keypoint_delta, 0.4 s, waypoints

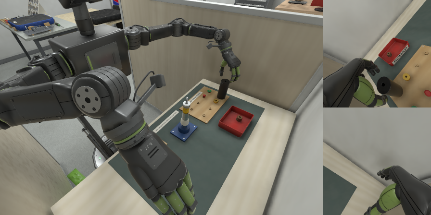R -1 334 132, 0 100 0, 77 0 -64, 96, tips 15 -12 123, 21 106 124, 4 106 125, -13 107 122, -28 104 102. L 354 491 770, 1 100 -2, -51 3 86, 62, tips 15 -8 125, 24 -85 126, 6 -85 125, -10 -40 66, -22 -39 60. Base. Camera 645, -2 68 73, 100 3 0

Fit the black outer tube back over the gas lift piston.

R500500500500500500500500500 L498540499502500497497501505t500500500i500500500m500500500r500500500l500500500 B500500500
